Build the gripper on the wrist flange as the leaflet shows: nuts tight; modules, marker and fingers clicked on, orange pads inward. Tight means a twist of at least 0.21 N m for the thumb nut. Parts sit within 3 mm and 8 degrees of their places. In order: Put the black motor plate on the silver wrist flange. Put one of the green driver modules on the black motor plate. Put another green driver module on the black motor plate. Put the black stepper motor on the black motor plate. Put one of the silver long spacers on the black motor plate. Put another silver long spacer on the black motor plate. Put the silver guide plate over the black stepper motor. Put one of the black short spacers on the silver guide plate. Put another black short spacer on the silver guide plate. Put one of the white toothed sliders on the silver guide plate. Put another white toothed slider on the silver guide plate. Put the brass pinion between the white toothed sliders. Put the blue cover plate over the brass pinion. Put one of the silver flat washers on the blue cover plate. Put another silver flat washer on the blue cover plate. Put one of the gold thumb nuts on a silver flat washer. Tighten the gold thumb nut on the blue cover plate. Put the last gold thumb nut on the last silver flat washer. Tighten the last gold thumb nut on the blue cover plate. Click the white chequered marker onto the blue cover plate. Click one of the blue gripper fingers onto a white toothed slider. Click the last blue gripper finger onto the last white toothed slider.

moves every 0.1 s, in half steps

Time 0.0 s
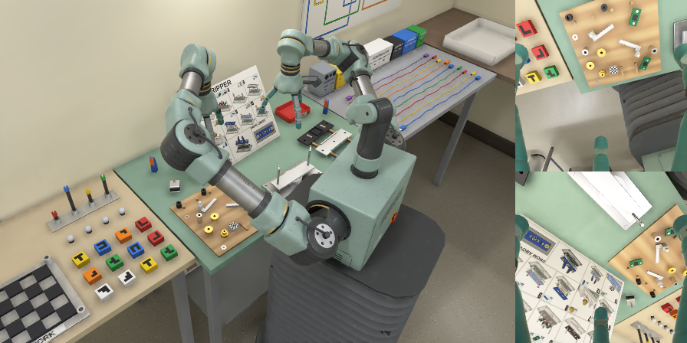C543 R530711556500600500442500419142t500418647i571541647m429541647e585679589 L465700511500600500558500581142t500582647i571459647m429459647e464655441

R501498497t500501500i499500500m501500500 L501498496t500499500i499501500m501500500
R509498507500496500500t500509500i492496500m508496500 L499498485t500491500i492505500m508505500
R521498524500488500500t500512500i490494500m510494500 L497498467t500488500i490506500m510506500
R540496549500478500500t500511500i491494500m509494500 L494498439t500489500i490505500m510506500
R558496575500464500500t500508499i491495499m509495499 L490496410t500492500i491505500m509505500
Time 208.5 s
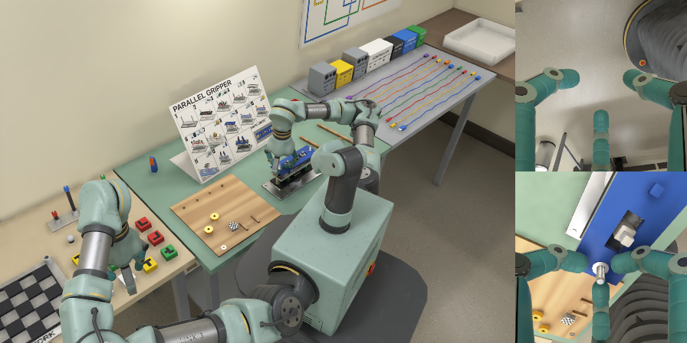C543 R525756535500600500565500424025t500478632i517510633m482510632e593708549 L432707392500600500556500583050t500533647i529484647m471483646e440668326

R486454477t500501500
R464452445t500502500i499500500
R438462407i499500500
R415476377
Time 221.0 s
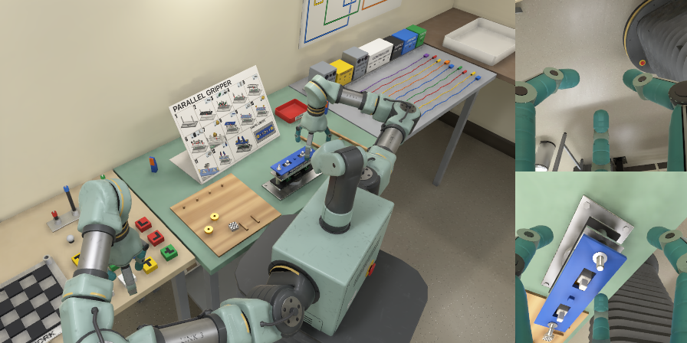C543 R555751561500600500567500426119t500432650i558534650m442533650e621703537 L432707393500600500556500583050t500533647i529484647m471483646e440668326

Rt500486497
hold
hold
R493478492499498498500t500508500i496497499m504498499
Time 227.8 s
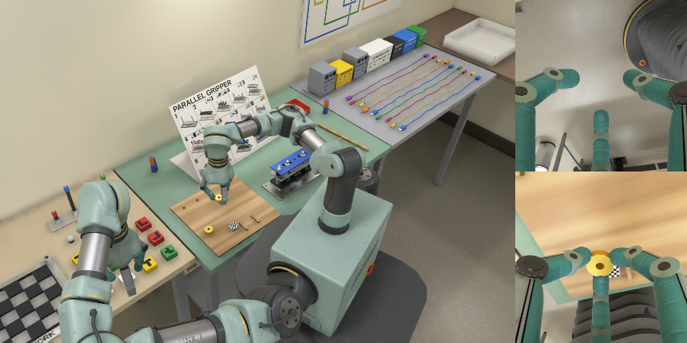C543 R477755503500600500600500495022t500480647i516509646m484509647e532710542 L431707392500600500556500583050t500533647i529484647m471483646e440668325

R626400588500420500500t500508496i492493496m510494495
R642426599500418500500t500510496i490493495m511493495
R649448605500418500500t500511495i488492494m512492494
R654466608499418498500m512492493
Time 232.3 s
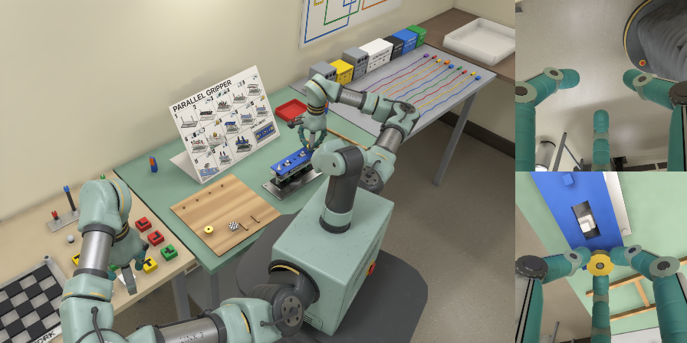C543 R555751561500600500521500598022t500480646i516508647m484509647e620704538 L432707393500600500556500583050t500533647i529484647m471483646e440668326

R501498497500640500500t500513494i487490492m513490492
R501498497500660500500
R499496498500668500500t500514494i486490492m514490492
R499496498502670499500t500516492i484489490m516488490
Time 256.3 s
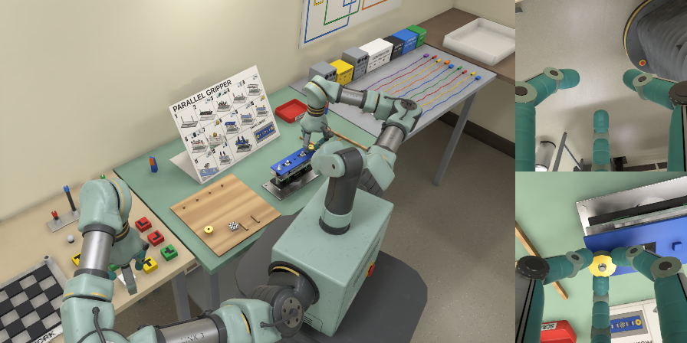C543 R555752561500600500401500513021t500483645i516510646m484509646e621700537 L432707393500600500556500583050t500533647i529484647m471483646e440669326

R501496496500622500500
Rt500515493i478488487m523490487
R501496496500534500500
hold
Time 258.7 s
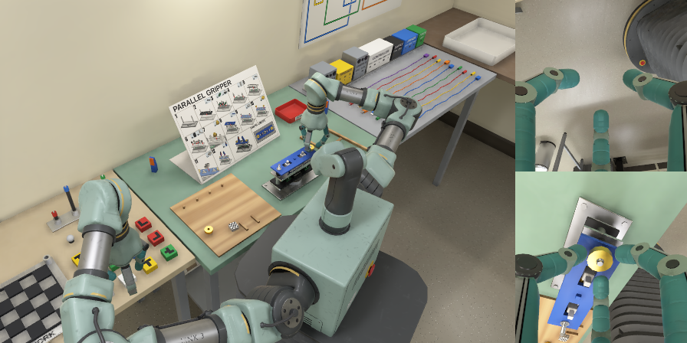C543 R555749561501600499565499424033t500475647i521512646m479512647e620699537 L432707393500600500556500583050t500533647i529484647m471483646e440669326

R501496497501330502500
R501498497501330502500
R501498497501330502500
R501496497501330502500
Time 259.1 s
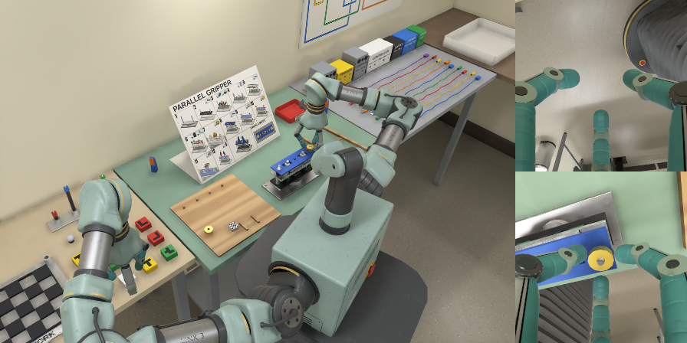C543 R555749561500600500600500501033t500475647i521512646m479512647e621698537 L432707393500600500556500583050t500533647i529484647m471483646e440668326

R503498497500330500500
R501498497500330500500e500494500
R501498497500330500500
R501496497500330500500
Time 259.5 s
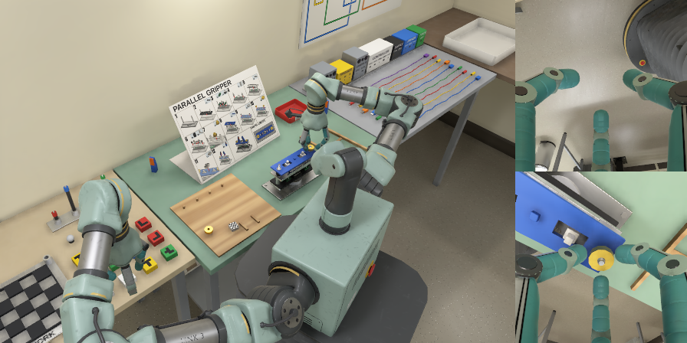C543 R555749561500600500563500577033t500475647i521512646m479512647e621696537 L432707393500600500556500583050t500533647i529484647m471483646e440668326

R503498497500330500500e501486497
R503502497501330502500
R503508497501338502500
R501508497501378502500
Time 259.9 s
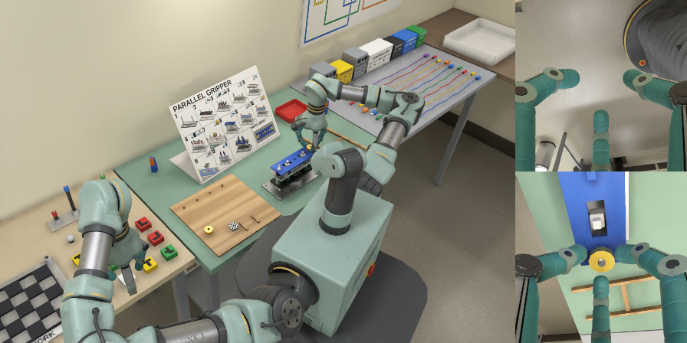C543 R555750561500600500483500599033t500475647i521512646m479512647e621693536 L432707393500600500556500583050t500533647i529484647m471483646e440669326

R501504497500424500500
R501502497
Re499508503
hold
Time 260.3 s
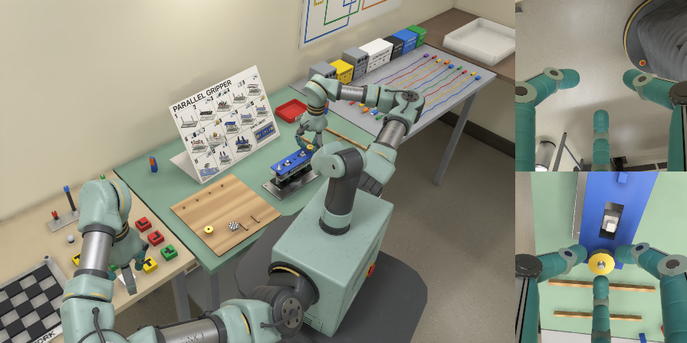C543 R555751560500600500461500592033t500475647i521512646m479512647e621692536 L432707393500600500556500583050t500533647i529484647m471483646e440669326

hold
hold
R503498497500504500500t500504500i497498500m504498500
R501500497500506500500t500505500
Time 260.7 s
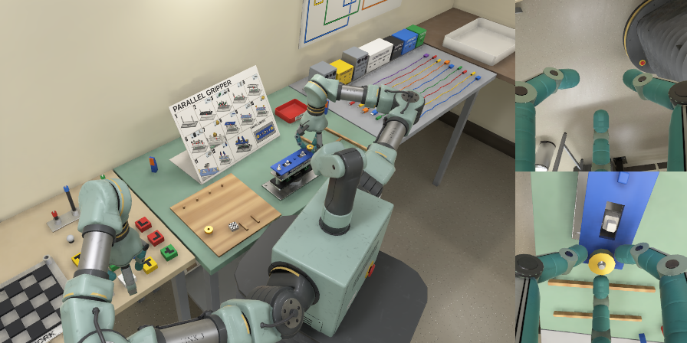C543 R555751560500600500461500592030t500477647i520512646m480512647e621692536 L432707393500600500556500583050t500533647i529484647m471483646e440669326

R501502497500510500500t500505500i497498500m505497500
R502504499500512500500t500505500i496498500m505497500
R504504499500520500500t500505500m501500500
R503502497500534500500t500501500i500501500m501499499
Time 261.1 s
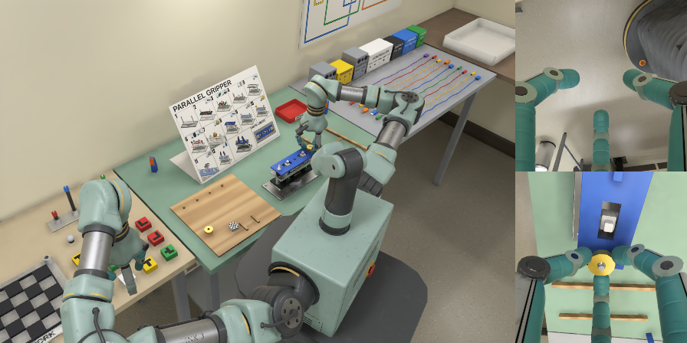C543 R555751561500600500468500595024t500481647i518510647m483511647e621693536 L432707392500600500556500583050t500533647i529484647m471483646e440669326

R503500497502570499500t500509495i489494494m513492493
R501500497502608499500t500518490i477487486m524485485
R501498497500638500500t500521488i474485483m527483482
R501498497500654500500t500521488m526483482
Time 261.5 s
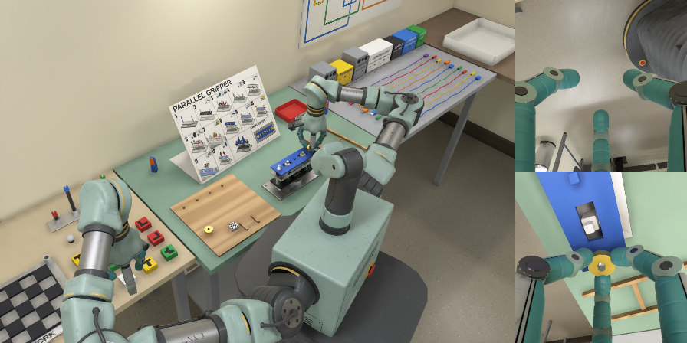C543 R555752561500600500519500598020t500482646i516510645m485511646e621694536 L432707393500600500556500583050t500533647i529484647m471483646e440669326

R501498497500660500500t500519490i478487486m522484485
R501496497502664499500t500520489i477486485m523483484
R501496497502664499500t500522487i474485482m525481481
R502496499502664499500t500524486i472484480m527480479
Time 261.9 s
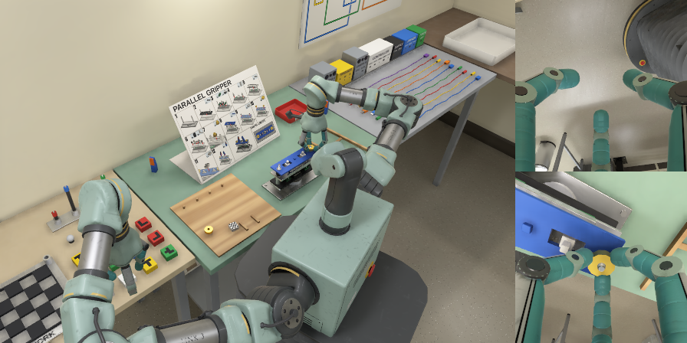C543 R555752560501600500585499552020t500482646i516510645m485510646e621696537 L432707393500600500556500583050t500533647i529484647m471483646e440669326

R502496499500664500500
R504496499501664502500
R503496497500664500500
R503496497502664499500
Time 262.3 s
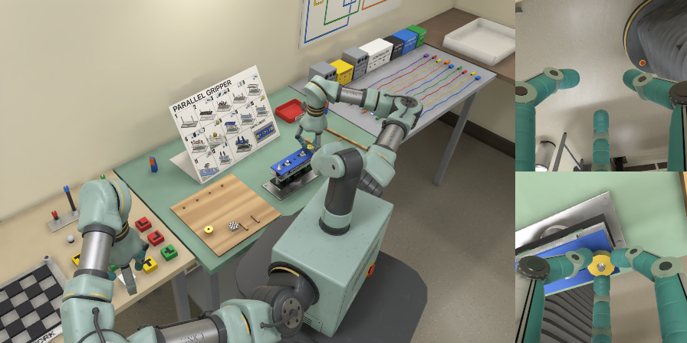C543 R555752561500600500596500471020t500482646i515510645m485510646e621697537 L432707393500600500556500583050t500533647i529484647m471483646e440669326

R503496497502664499500
R503496497502664499500
R503496497500664500500
R503496497500660500500i474483481
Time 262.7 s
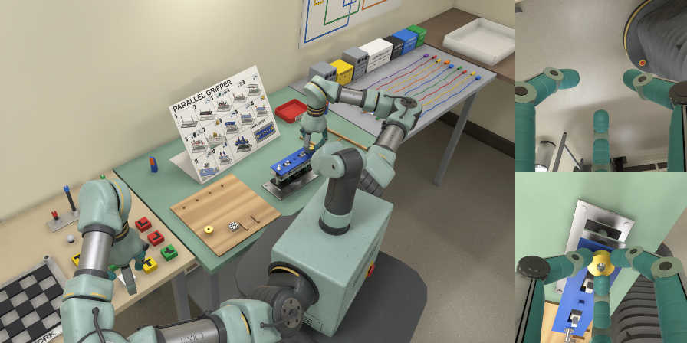C543 R555752561500600500543500410020t500482646i515510645m485510646e621698537 L432707393500600500556500583050t500533647i529484647m471483646e440669326

R503496497500642500500
R503496497500622500500
R503496497500604500500t500519490i480486487m521483485
R503496497500594500500i479486486m522482485
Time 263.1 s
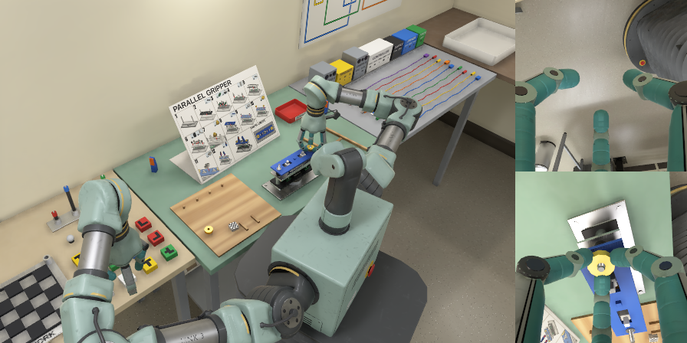C543 R554752561500600500480500402020t500482646i516509645m485510646e621699537 L432707393500600500556500583050t500533647i529484647m471483646e440669326

R503496497500590500500t500522488i476484484m524481482
R503496497500590500500t500525486i473483481m527479479
R503496497500590500500
R503496497500588500500
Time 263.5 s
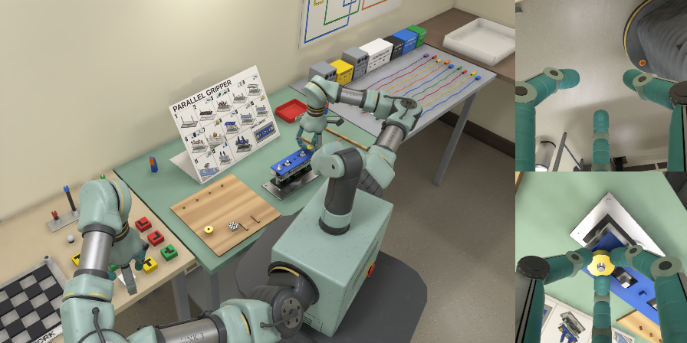C543 R554752561500600500439500421020t500482646i516509645m485510646e621699537 L432707393500600500556500583050t500533647i529484647m471483646e440669326

R503496497500588500500t500524486
R503496497500588500500
R503496497500590500500
R505496496500590500500m525477479
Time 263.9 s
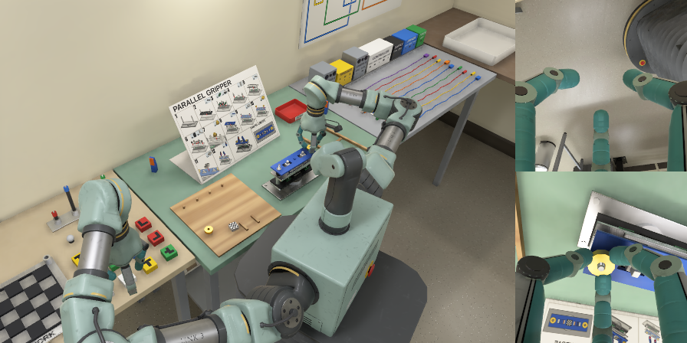C543 R554752561500600500411500455020t500482646i517508646m486511646e621699537 L432707393500600500556500583050t500533647i529484647m471483646e440669326

R505496496500590500500
R504496494498590501500i471486480
R504496494498588501500
R504496492498586501500i468488479m524483481
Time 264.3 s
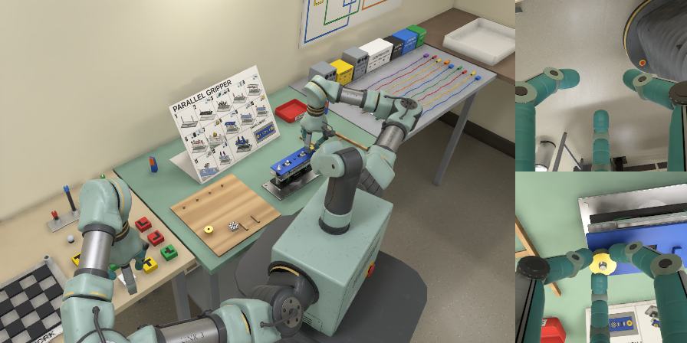C543 R555752561499600500400499493019t500483646i519506646m486506645e621699537 L432707393500600500556500583050t500533647i529484647m471483646e440669326

R502496493500572500500
R501496491500556500500
R501496491499542498500
R501496491499536498500
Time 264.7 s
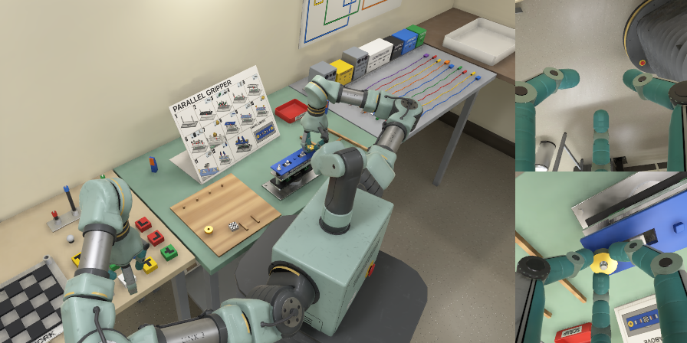C543 R555752561500600500404499528019t500483645i520505646m487507645e621699537 L432707393500600500556500583050t500533647i529484647m471483646e440669326

R501496496500492500500i465491479m523481482
hold
hold
Ri464492478m522481482
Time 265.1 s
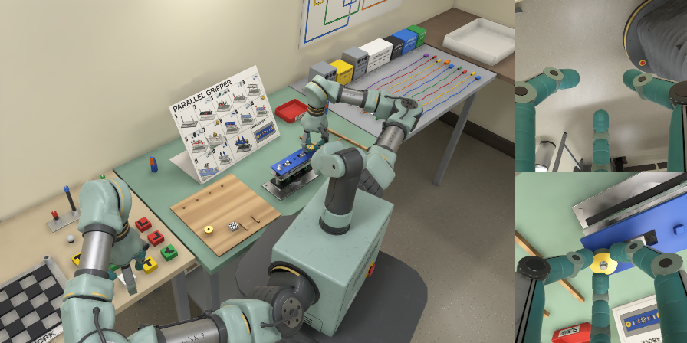C543 R555752561499600500403499523019t500483645i520506646m486507645e621699537 L432707393500600500556500583050t500533647i529484647m471483646e440669326

hold
Rt501515493i477493489m515489491
R501492496t500502499i496498499m503498499
Rt500499500i501500500m499501500
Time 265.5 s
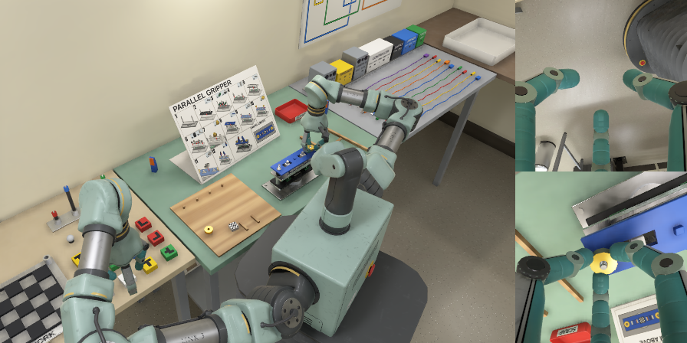C543 R555752561499600500403499522021t500483646i521506646m486507646e621699537 L432707393500600500556500583050t500533647i529484647m471483646e440669326

R501492496t500498500i502501500m498501500
Rt500497499i502502499m497501499
Rt500497499i503502499m497501499
Rt500497500i502502500
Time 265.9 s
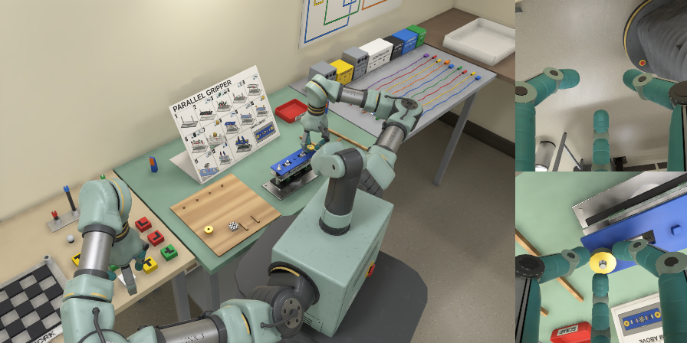C543 R555751561499600500403499522028t500478645i524508646m483509645e621699537 L432707392500600500556500583050t500533647i529484647m471483646e440669326

Ri500501500m497502500
Rt500498501i499502501m497502501
Ri498503500m497502501
Rt500498500m498502501
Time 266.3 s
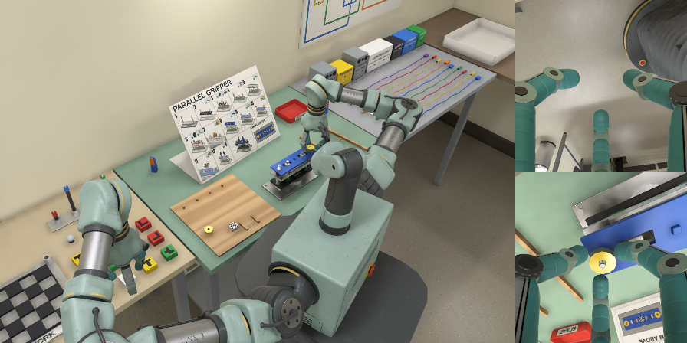C543 R555751561499600500403499522032t500476646i523511646m479511646e621699537 L432707393500600500556500583050t500533647i529484647m471483646e440669326

Ri499502500
R504498499t500499500
hold
hold
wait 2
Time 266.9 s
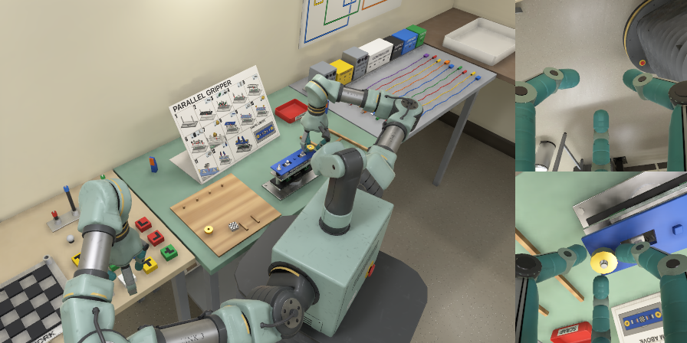C543 R555751561499600500403499522034t500475646i522512646m479512646e621699537 L432707393500600500556500583050t500533647i529484647m471483646e440669326

R495480491500492500500t500498500i501501500m498501500
R483462482500480500500
R457452460500456500500
R428456434500432500500
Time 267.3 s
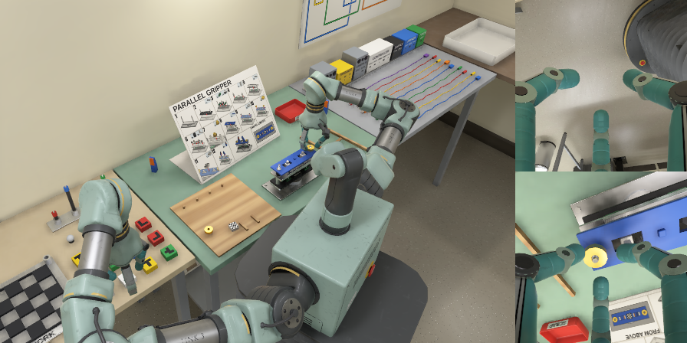C543 R552747559500600500401500511037t500473646i523513646m477513646e619702538 L432707392500600500556500583050t500533647i529484647m471483646e440669326

R396470407500410500500
R372482388500394500500e358570560
R356488376500384500500e342532557
R352490371502378499500e333496549
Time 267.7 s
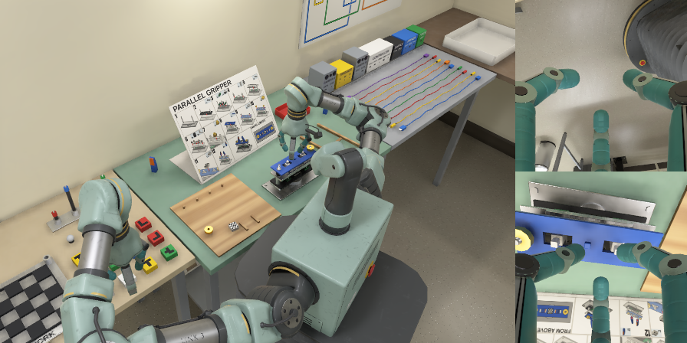C543 R534744543500600500409499459037t500473646i523513646m477513646e601714546 L432707393500600500556500583050t500533647i529484647m471483646e440669326

R351492370502374499500e328476541
R351494370503374501500e321466528
R353496369500374500500
R353496369500376500500
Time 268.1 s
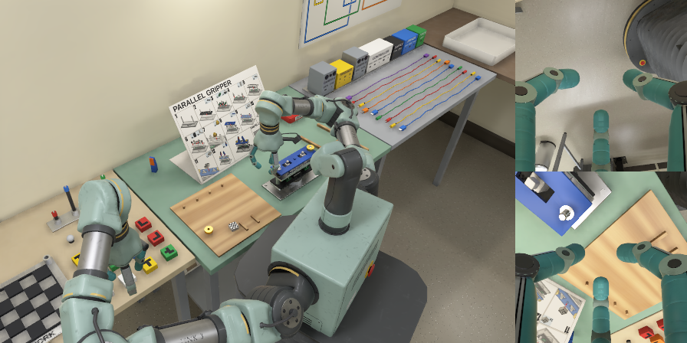C543 R511744523500600501453501412037t500473646i523513646m477513646e575710551 L432707392500600500556500583050t500533647i529484647m471483646e440668326

R353500369498376501500
R354506371498376501500
R354516371498376501500
R357530374499376503500
